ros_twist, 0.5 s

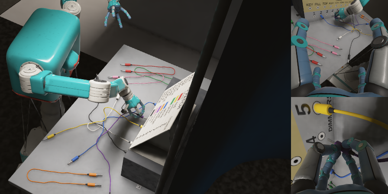R 541 -89 57, 62 -13 -77, -39 81 -44, 9, tips 0 -6 119, 16 0 123, 0 17 123, -5 0 118. L 292 350 298, 42 -82 -39, -23 -51 83, 126, tips 0 73 123, 73 0 123, 0 -73 123, -73 0 123. Base. Camera 590 -1265 1513, -2 67 -74, 98 18 13

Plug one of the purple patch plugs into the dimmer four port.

right_twist: {linear: {x: 0.020, y: -0.006, z: 0.001}, angular: {x: -0.01, y: -0.11, z: -0.03}}
right_gripper: {position: 0.000}
right_thumb: {thumb_x: 0.000, thumb_y: 0.000, thumb_z: 0.000}
right_index: {index_x: 0.000, index_y: 0.000, index_z: 0.000}
right_middle: {middle_x: 0.000, middle_y: 0.000, middle_z: 0.000}
right_ring: {ring_x: 0.000, ring_y: 0.000, ring_z: 0.000}
left_twist: {linear: {x: 0.000, y: 0.000, z: 0.000}, angular: {x: 0.00, y: 0.00, z: 0.00}}
left_gripper: {position: 0.126}
left_thumb: {thumb_x: 0.000, thumb_y: 0.000, thumb_z: 0.000}
left_index: {index_x: 0.000, index_y: 0.000, index_z: 0.000}
left_middle: {middle_x: 0.000, middle_y: 0.000, middle_z: 0.000}
left_ring: {ring_x: 0.000, ring_y: 0.000, ring_z: 0.000}
cmd_vel: {linear: {x: 0.000, y: 0.000}, angular: {z: 0.000}}
